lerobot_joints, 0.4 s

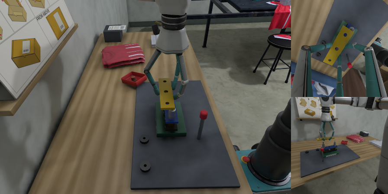R joints 100 24 -94 89 -85 88 70, 527 7 166, 1 1 -100, -100 8 -1, 45, tips 0 -34 199, 23 14 199, -23 13 198. Torso joints 315. Camera 626 473 542, -4 -77 -64, -100 8 -4
{"j1.pos": 100.1, "j2.pos": 24.0, "j3.pos": -93.8, "j4.pos": 89.4, "j5.pos": -84.5, "j6.pos": 88.4, "j7.pos": 70.0, "grip.pos": 26, "thumb_x.pos": 0.0, "thumb_y.pos": -34.4, "thumb_z.pos": 199.4, "index_x.pos": 22.7, "index_y.pos": 13.7, "index_z.pos": 198.7, "middle_x.pos": -22.9, "middle_y.pos": 13.4, "middle_z.pos": 198.4, "t1.pos": 315.4}

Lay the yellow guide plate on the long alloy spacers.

{"j1.pos": 99.4, "j2.pos": 27.8, "j3.pos": -94.3, "j4.pos": 94.4, "j5.pos": -85.1, "j6.pos": 88.1, "j7.pos": 71.3, "grip.pos": 17, "thumb_x.pos": 0.0, "thumb_y.pos": -22.1, "thumb_z.pos": 197.1, "index_x.pos": 20.3, "index_y.pos": 4.5, "index_z.pos": 197.7, "middle_x.pos": -21.6, "middle_y.pos": 5.0, "middle_z.pos": 196.8, "t1.pos": 315.5}
